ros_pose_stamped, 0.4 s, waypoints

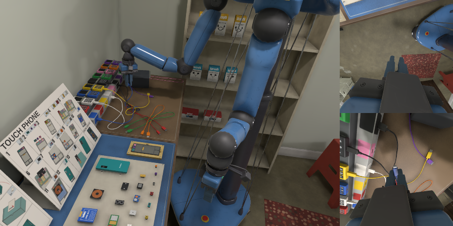R 463 -373 105, 0 0 -100, -98 -18 0, 11. L 324 468 112, 0 0 -100, -72 -70 0, 13. Base. Camera 656 936 792, -28 -78 -55, -96 28 8
right_pose: {position: {x: 0.4633, y: -0.3733, z: 0.1050}, orientation: {x: 0.769, y: -0.639, z: 0.000, w: 0.002}}
right_gripper: {position: 0.0107}
left_pose: {position: {x: 0.3243, y: 0.4679, z: 0.1124}, orientation: {x: 0.921, y: -0.389, z: 0.000, w: 0.001}}
left_gripper: {position: 0.0131}
base: {forward: 0.0000, left: 0.0000, turn_left: 0.000}

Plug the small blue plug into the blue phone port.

right_pose: {position: {x: 0.5414, y: -0.3116, z: 0.1023}, orientation: {x: 0.932, y: -0.363, z: 0.001, w: 0.000}}
right_gripper: {position: 0.0000}
left_pose: {position: {x: 0.3242, y: 0.4679, z: 0.1124}, orientation: {x: 0.921, y: -0.389, z: 0.000, w: 0.001}}
base: {forward: 0.0001, left: -0.0001, turn_left: 0.000}
